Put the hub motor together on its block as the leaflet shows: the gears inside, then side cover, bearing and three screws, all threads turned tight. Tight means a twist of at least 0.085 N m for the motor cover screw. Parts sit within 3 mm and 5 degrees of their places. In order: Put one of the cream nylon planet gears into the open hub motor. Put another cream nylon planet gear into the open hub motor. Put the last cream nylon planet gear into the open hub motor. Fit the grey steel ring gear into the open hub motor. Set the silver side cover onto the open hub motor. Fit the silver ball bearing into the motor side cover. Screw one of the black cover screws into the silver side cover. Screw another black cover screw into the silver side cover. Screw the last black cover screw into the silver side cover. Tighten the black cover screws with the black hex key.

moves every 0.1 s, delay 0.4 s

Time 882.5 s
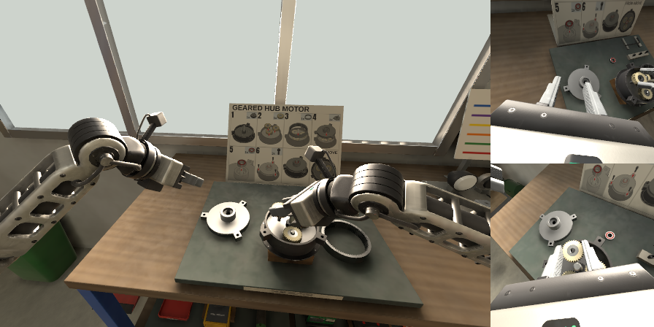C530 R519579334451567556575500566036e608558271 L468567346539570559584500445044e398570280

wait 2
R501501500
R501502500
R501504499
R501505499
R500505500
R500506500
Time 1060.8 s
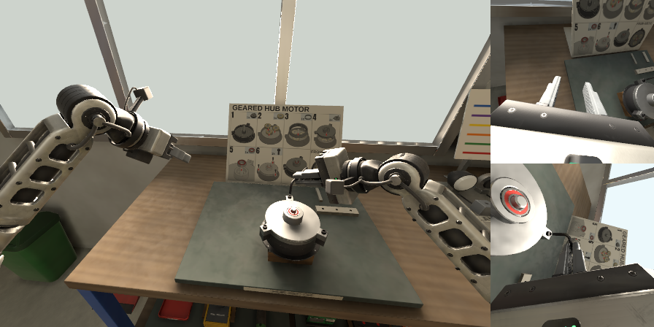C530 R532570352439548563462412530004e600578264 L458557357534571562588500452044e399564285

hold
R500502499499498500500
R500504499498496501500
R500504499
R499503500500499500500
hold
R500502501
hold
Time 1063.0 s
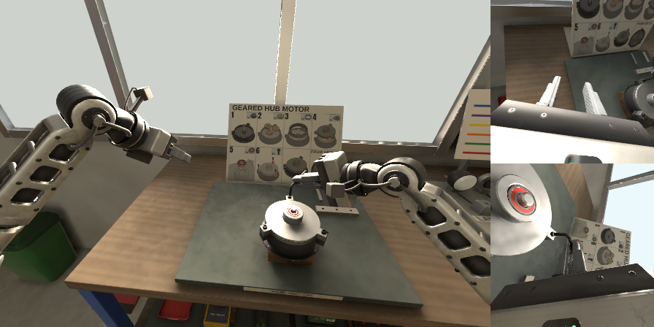C530 R533573352443549566464413533004e600580263 L458557357534571562588500452044e399564285

R502500497499512501500
R501500498499507501500
R499501500499498500500
R498501501499490500500
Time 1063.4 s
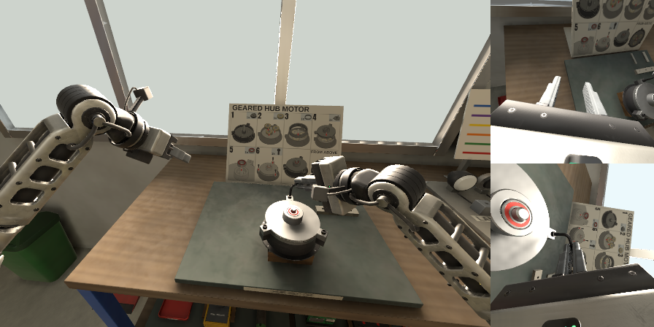C530 R534573350461548578473412540004e597584261 L458557357534571562588500452044e399564285

R497500502499488501500e506495500
R498500501500490500500
hold
R499500500500498500500
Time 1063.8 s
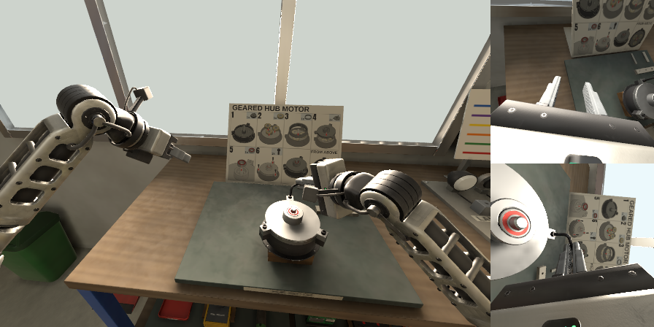C530 R534573350462549579473413541004e597583261 L458557357534571562588500452044e399564285

hold
hold
R499494499
R500489499499501501500
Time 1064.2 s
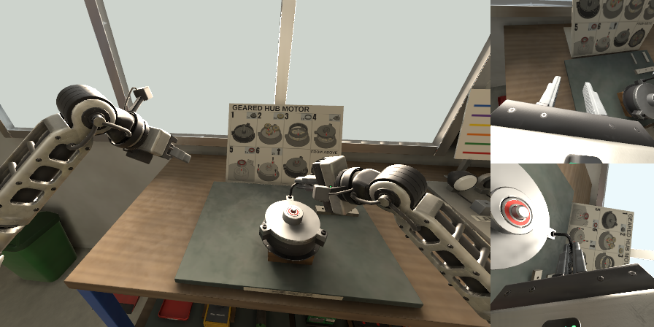C530 R534573351453549574469413538004e598582261 L458557357534571562588500452044e399564285

R502488501496505504500
R506491504492510507500
R510496506486517512500
R514501507482523517500
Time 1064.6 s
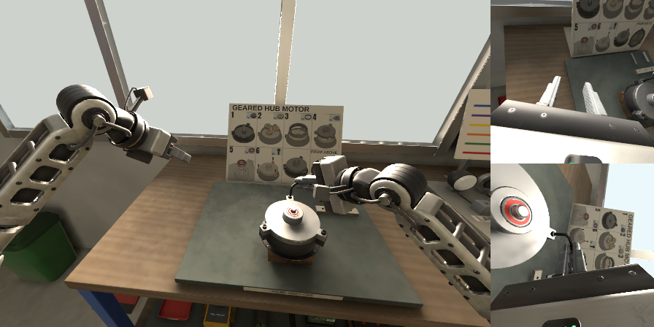C530 R534571351452549573469413538004e599581263 L458557357534571562588500452044e399564285

R516504508480526519500
R517506509479528521500
R517508509480530521500
R517508508481531521500e480504510
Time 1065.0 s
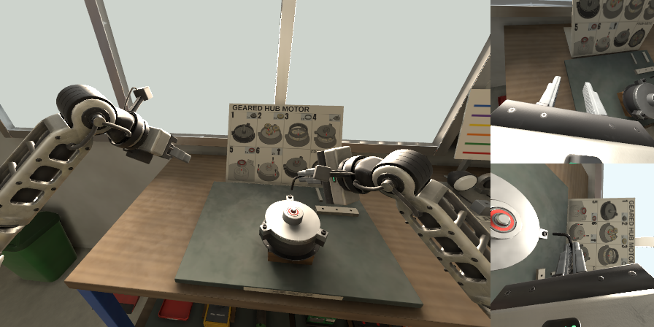C530 R537568353460554573492418556004e595581267 L458557357534571562588500452044e399564285

R517509508483531522500e480505509
R516510508484531522500e485502508
R516510509484531521500e495495508
R516510509485532521500e504490507
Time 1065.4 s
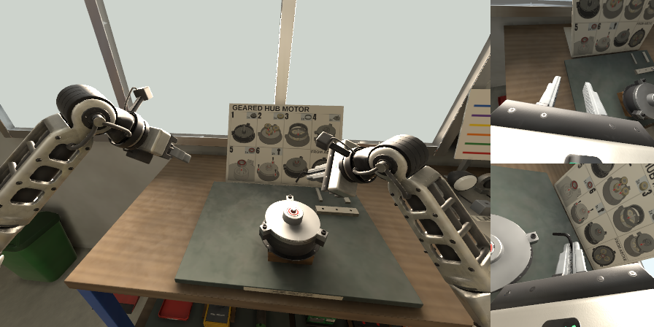C530 R544571356472566570543444571004e587582272 L458557357534571562588500452044e399564285

R517510508486533522500e508489505
R516511508488533522500e508490503
R516511508489533521500e504493503
R516512508489534521500e501496504
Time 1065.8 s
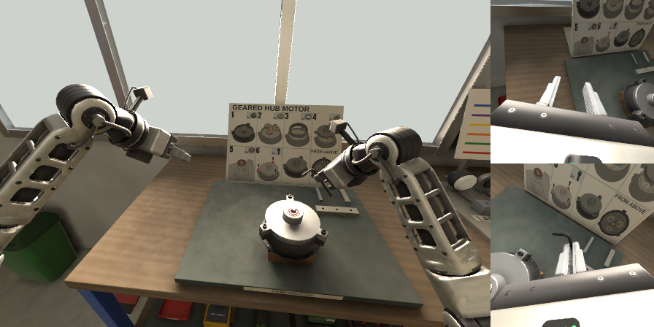C530 R552575360480575563586482548004e584580275 L458557357534571562588500452044e399564285

R516512508490534521500e500497503
R516512508491534521500e503495502
R515512508492535521500e500497502
R515514507492536520500e500498501
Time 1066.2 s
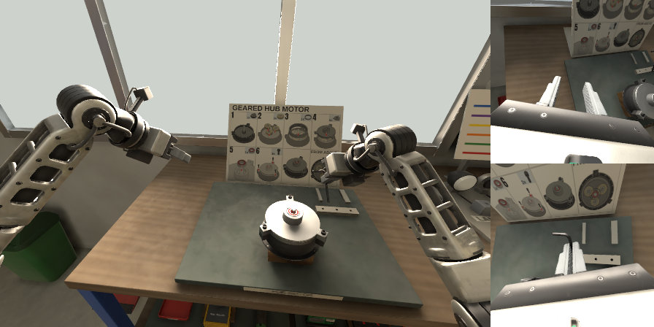C530 R559581364485581557598519499004e586577277 L458557357534571562588500452044e399564285

R515515507493536519500e499499501
R516515508494536519500e501499501
R514518508495536519500e502499500
R513519507495535517500e502500499
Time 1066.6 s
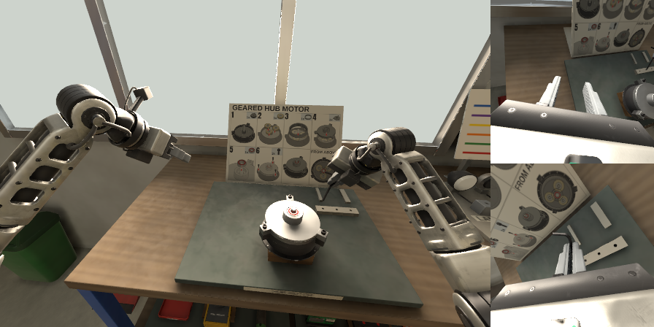C530 R567587368488584552567546442004e586576277 L458557357534571562588500452044e399564285

R510520504496528513500e501502498
R506520502498519509500e503502497
R502516501499510505500e503502496
R501510500
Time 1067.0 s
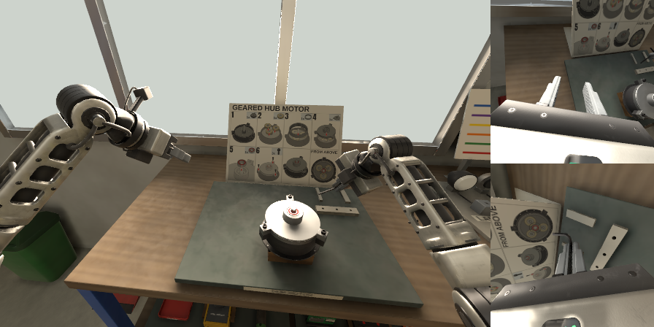C530 R573595371492586550512551415004e587575278 L458557357534571562588500452044e399564285

R500505500
R500502500500500500510
R500501500500500499505
R500501500
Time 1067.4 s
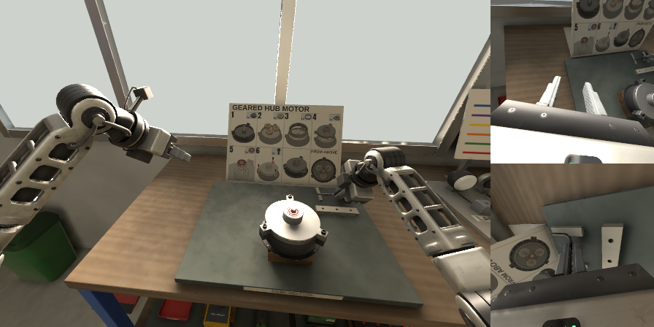C530 R575601372493586550492549413004e587576276 L458557357534571562588500452044e399564285

hold
hold
hold
R500497498
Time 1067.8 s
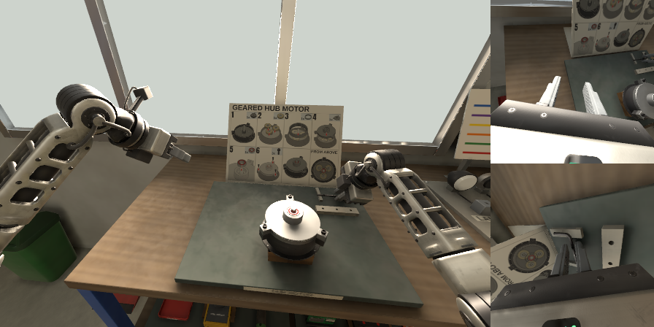C530 R575602372494586550492550414009e587577276 L458557357534571562588500452044e399564285

R501492495
R501484491
R501477486500500501536
R502469482
R503463479
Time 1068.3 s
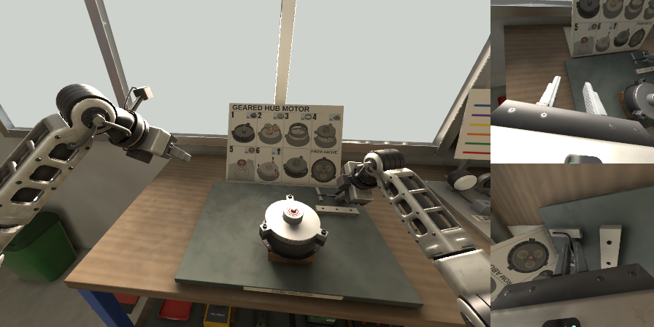C530 R575600370494586550492550414009e588576276 L458557357534571562588500452044e399564285

R503461478e515488498
R503462479e518484498
R502467481e517483498
R502473485e516483498
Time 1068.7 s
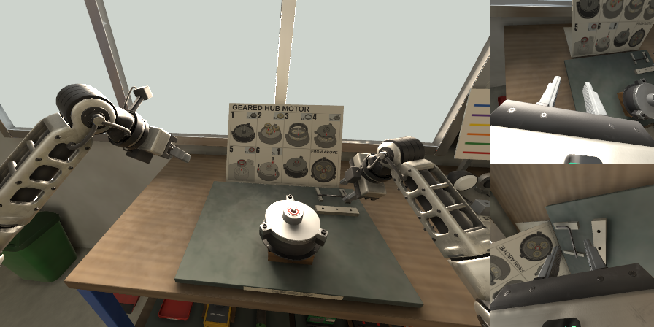C530 R576585362493586550492550414045e593575274 L458557357534571562588500452044e399564285

R501482490e511487499
R501489494
R500495497
hold
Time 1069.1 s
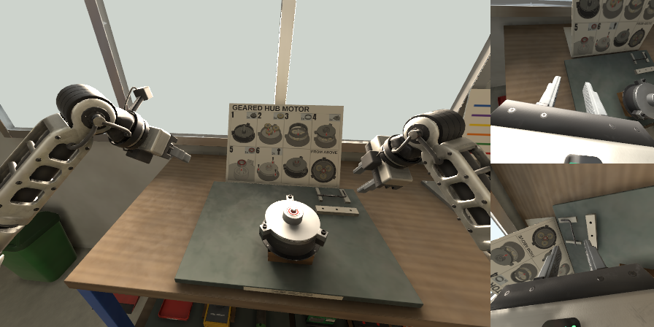C530 R577573355494586550492550414045e600568272 L458557357534571562588500452044e399564285

R500500500
hold
hold
hold
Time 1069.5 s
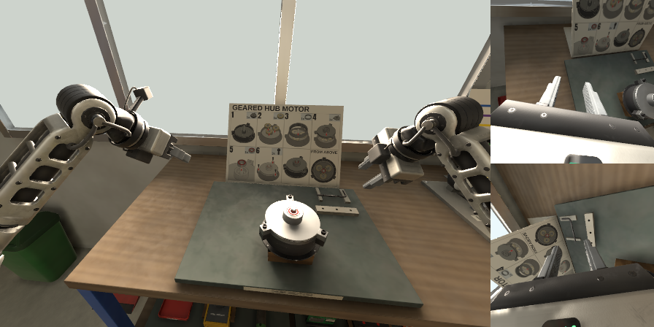C530 R577570353493586550492550414045e602566272 L458557357534571562588500452044e399564285

hold
hold
hold
hold
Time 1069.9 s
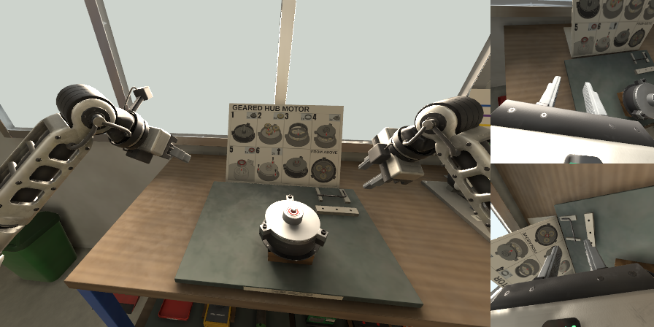C530 R577570353493586550492550414045e602566272 L458557357534571562588500452044e399564285

hold
hold
